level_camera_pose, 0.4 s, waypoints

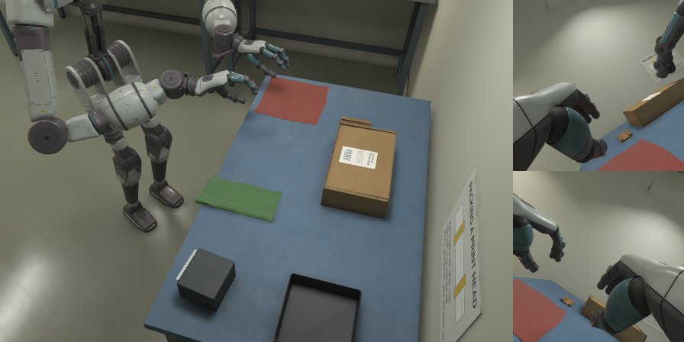R -52 969 1251, 76 64 -8, 64 -77 -6, 49, tips 21 46 153, 29 115 155, 6 115 155. L 64 968 1406, 64 66 -40, -57 75 34, 48, tips 21 -46 153, 29 -114 154, 6 -115 155. Base. Camera 1939, 0 74 68, 100 0 0
R487742563576564492564423494049t500500500i500500500m500500500 L516742601564566460443575534048t500500500i500500500m500500500 B500500500

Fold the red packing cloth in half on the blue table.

R491757584575564518562423516048i500500501 L506757632574565484436576513048t500499500
